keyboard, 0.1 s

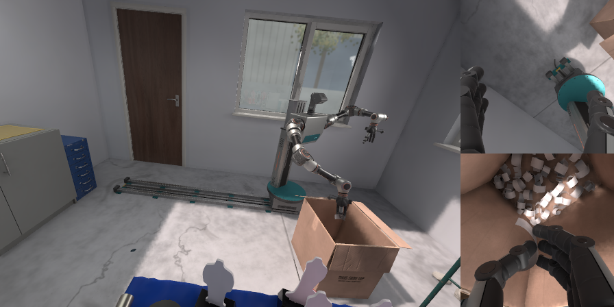R 890 830 1040, 12 97 -21, 58 10 81, 0, tips 0 -10 144, 23 4 145, 0 9 147, -23 3 145. L 1374 419 1657, 0 100 0, -82 0 -58, 126, tips 0 76 145, 23 -74 147, 0 -74 147, -23 -74 147. Base. Camera 1342, 4 38 93, 100 -10 0

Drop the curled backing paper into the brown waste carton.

R> r15 w1 z13 thumb 0 -5 0 index 0 6 0 middle 0 5 0 ring 0 6 0
